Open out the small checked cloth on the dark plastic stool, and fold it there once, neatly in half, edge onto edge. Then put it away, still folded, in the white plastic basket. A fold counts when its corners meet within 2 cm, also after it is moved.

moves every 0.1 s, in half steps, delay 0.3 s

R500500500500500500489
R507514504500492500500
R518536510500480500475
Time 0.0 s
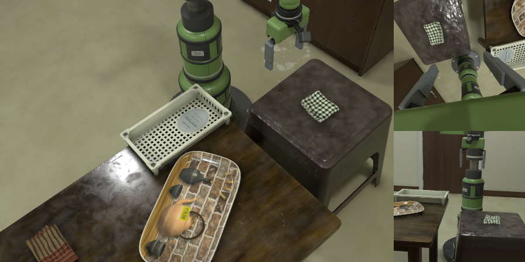C555 R538728471500600500422500437104

R529556515500470500500
R534566518500464500479
R536570519500462500500
R538572520500462500479
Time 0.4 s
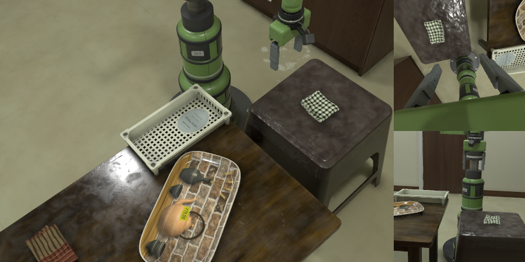C555 R542735473500600500430500428079

R538572520500462500500
R538572520501460498479
R536570519501460498500
R536570519498462499480
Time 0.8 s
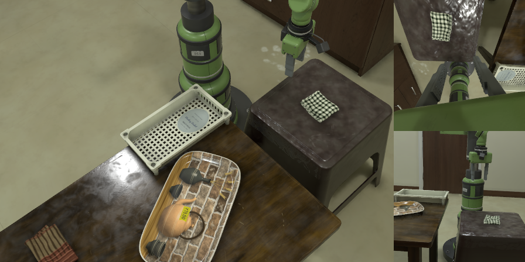C555 R549750477499600500452500412051

R536570519498462499500
R538570520501460498479
R536570519501460498500
R538572520500462500483
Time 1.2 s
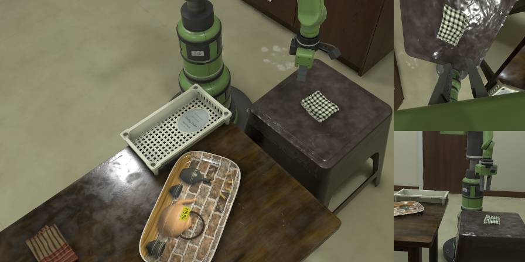C555 R557764481500600500479500402024

R532566518500466500500
R529554515500470500500
R518536510499480498500
R509516505499490498500
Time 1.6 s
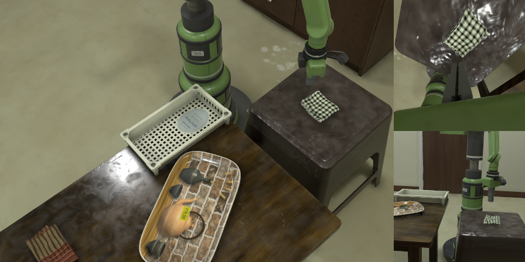C555 R564779485499600500506500400000

hold
R502498499500500500500
hold
R500500500
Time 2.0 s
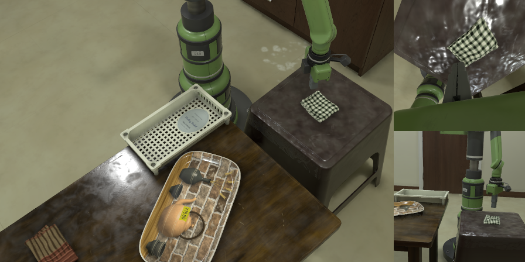C555 R567784486500600500516500401000

R501506498
R507524492499500498500
R511544483497500495500
R514552479497500495500
